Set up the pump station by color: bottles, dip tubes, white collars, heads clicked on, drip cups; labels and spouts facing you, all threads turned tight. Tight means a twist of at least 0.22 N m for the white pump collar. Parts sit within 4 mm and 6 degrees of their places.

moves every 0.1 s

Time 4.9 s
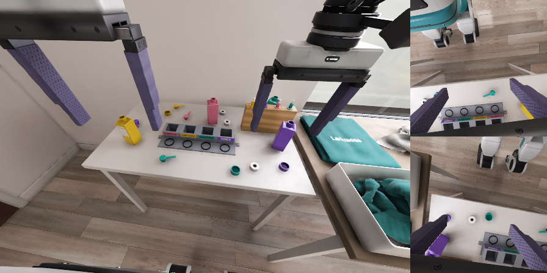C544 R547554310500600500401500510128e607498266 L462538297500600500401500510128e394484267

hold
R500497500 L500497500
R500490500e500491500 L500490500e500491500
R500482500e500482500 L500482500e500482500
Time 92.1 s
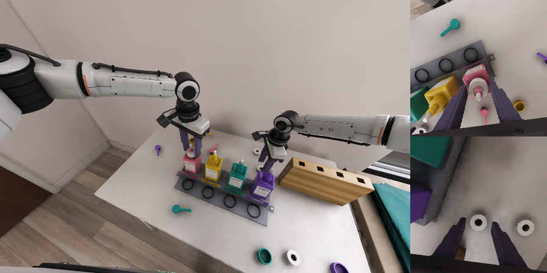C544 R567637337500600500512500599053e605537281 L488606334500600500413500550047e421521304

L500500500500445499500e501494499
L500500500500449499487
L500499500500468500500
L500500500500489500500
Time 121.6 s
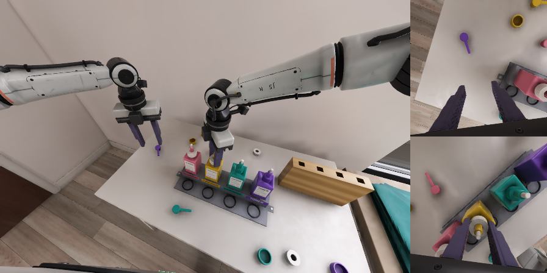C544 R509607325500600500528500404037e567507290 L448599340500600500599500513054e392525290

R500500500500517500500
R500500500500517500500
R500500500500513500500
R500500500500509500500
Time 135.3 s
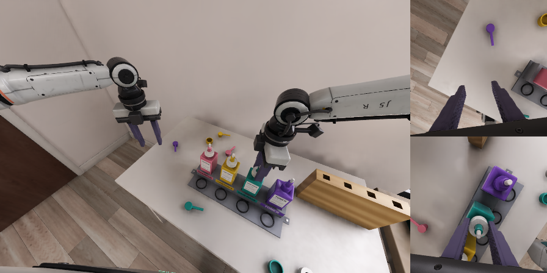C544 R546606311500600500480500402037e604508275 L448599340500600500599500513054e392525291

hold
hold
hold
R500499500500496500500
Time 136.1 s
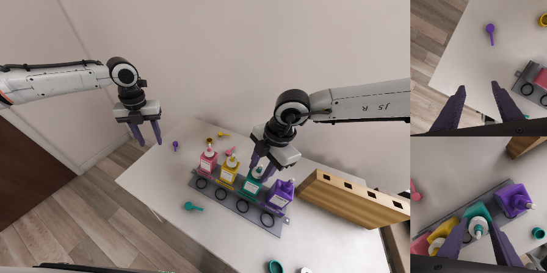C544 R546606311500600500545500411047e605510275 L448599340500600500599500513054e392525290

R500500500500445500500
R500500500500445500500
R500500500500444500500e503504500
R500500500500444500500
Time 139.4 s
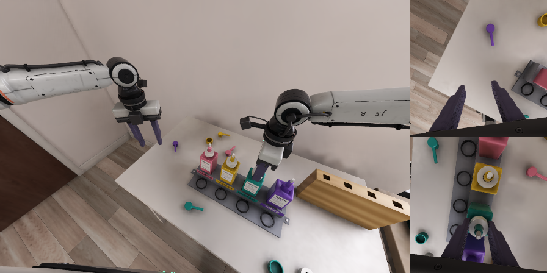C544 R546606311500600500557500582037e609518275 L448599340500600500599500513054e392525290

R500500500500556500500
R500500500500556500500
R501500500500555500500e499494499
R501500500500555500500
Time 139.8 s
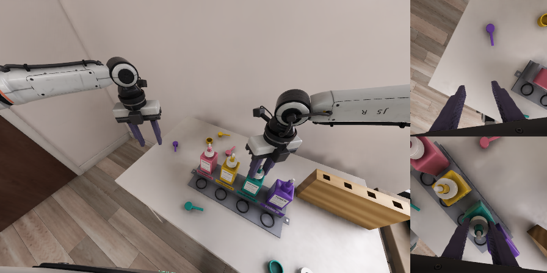C544 R546606311500600500599500511037e608515275 L448599340500600500599500513054e392525290

R500500500500556500500
R500500500500556499500e496493501
R500500500500555500500
R500500500500555500500
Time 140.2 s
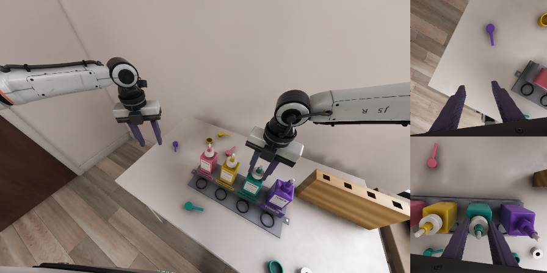C544 R546606311500600500574500433037e607513275 L448599340500600500599500513054e392525290

R501500500500555500500e495492500
R500500500500555500500
R500500500500556500500
R500500500500552500510
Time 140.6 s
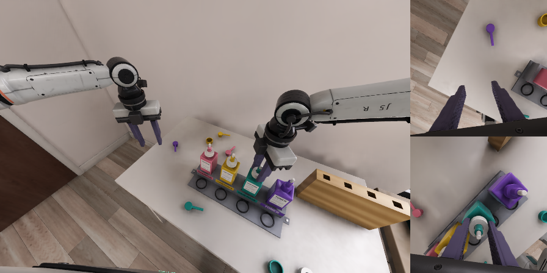C544 R546606311500600500499500400037e605510275 L448599340500600500599500513054e392525290

R500500500500532500500
hold
hold
R500500500500500500500
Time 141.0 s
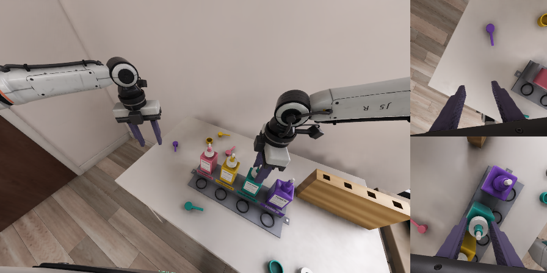C544 R546606311500600500480500402047e605509275 L448599340500600500599500513054e392525290

hold
R500500500500496500500
R500500500500476500500e500500500
R500500500500456500500
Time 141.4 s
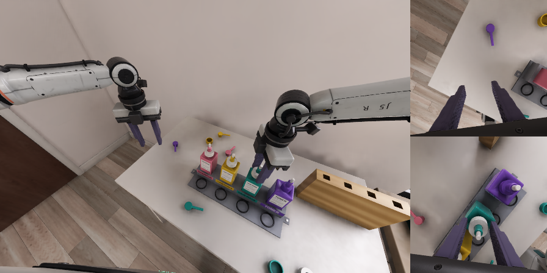C544 R546606311500600500506500400047e605509275 L448599340500600500599500513054e392525290

R500500500500448500500
R501500500500446500500
R500500501500445500500
R500500500500445500500e501504501
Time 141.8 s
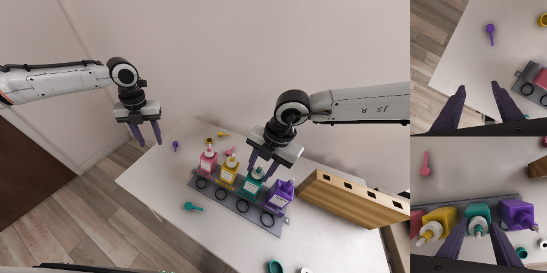C544 R546606311500600500578500437047e607513275 L448599340500600500599500513054e392525290

R500500500501446500500
R500500500501446500500
R500500500500445500500
R500500500500445500500
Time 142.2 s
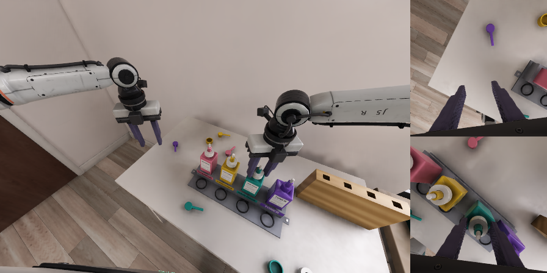C544 R546606311500600500599500516047e608515275 L448599340500600500599500513054e392525290

R500500500500446500500e501503500
R500500500500446500500
R500500500500445500500
R501500500500445500500
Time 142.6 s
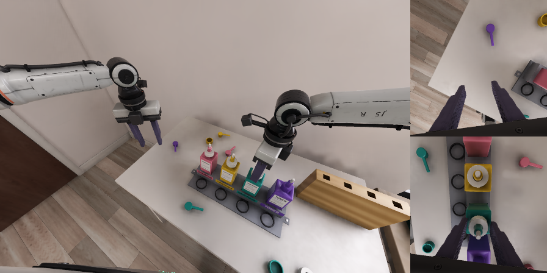C544 R546606311500600500563500578047e609517275 L448599340500600500599500513054e392525290

R500500500500446500500e501503500
R500500500500446500500
R499500500500445500500
R500500500500445500500e501503500
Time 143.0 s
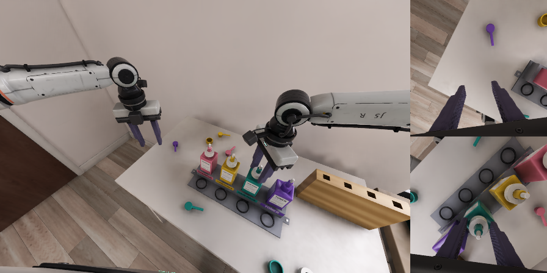C544 R546606311500600500474500597047e609520275 L448599340500600500599500513054e392525290

R500500500500446500500
R500500500500446500500
R500500500500446500500e499502501
R500500500500446500500
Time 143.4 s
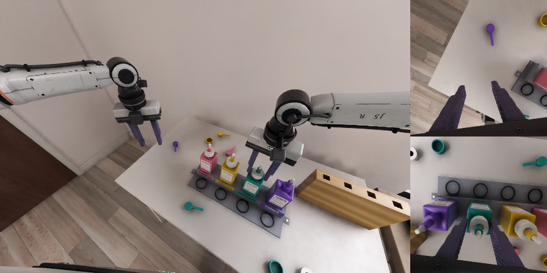C544 R546606311500600500411500546047e610521275 L448599340500600500599500513054e392525290

R500500500500445500500
R501500500500449500487
R500500500500469500500
R500500500500489499500
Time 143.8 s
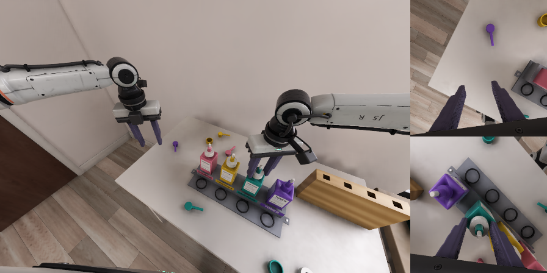C544 R546606311500600500401500488047e610523275 L448599340500600500599500513054e392525290

hold
hold
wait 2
R500500500500501500496
hold
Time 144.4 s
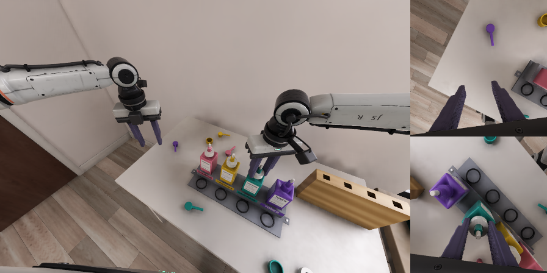C544 R546606311500600500401500488037e610522275 L448599340500600500599500513054e392525290

hold
R500500500500523500500e500495499
R500500500500547500500
R500500500500555500500
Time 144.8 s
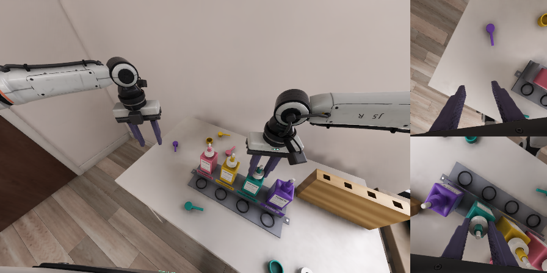C544 R546606311500600500401500513037e610521275 L448599340500600500599500513054e392525290

R500500500500556500500e501497499
R500500500501556500500
R500500500501556500500e500495499
R500500500500556500500
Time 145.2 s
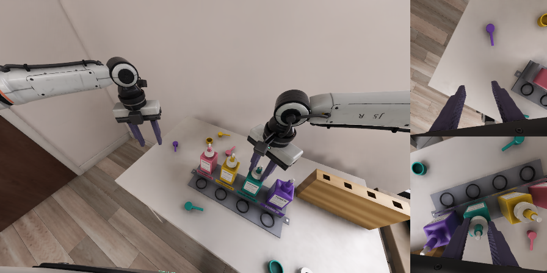C544 R546606311500600500454500589037e609520275 L448599340500600500599500513054e392525290

R500500501500556500500e500495499
R500500500500555500500
R501500500501555500500
R501500500501556500500e499494499
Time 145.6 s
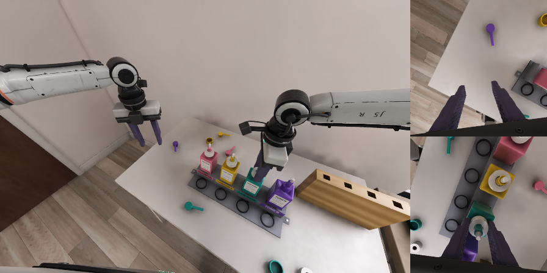C544 R546606311500600500536500593037e609518275 L448599340500600500599500513054e392525290

R501500501500556500500
R500500501500556499500
R500500500500556499500e496493501
R501500500500556499500
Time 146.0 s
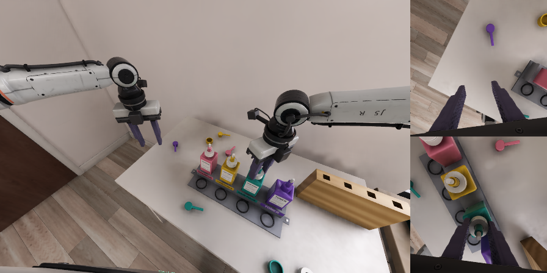C544 R546607311500600500594501533037e608516275 L448599340500600500599500513054e392525290

R501500500500556499500
R501500500500556499500
R500500500500555499500e495492501
R501500500500556499500
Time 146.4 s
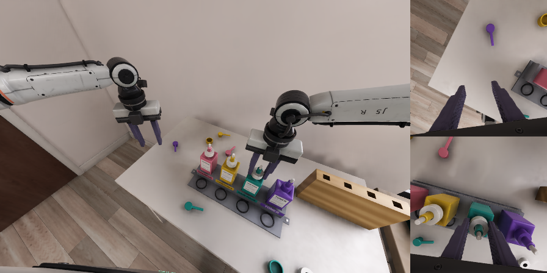C544 R546607311500600500588500452038e607514275 L448599340500600500599500513054e392525290

R501500500500555500500
R501500500500545500500
R500500500500533500495e497494500
R500500500500522500500
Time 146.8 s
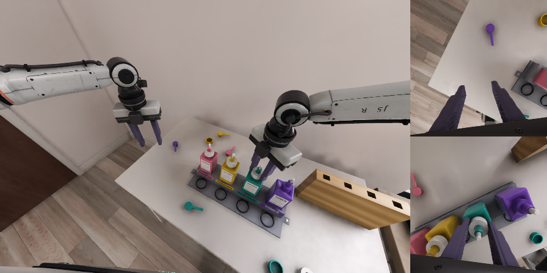C544 R546607311500600500538500408038e606511275 L448599340500600500599500513054e392525290

R500500500500513500500
R499500499500508500500
R498500499500506500500
hold
